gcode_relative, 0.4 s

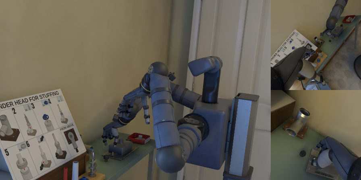R 493 96 81, -1 0 -100, 99 -14 -1, 21, tips 15 21 124, 15 72 125, 7 43 74, -10 40 66, -21 39 59. L 250 350 317, 0 0 -100, -94 34 0, 96, tips 15 12 123, 21 -106 124, 4 -106 125, -13 -107 122, -28 -104 102. Base. Camera -262 1520 669, 40 -90 -19, -91 -42 7

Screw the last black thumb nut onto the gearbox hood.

T1 G91 G1 X0.4 Y21.0 Z-11.2 A0.2 B-0.4 C7.0 S20.9
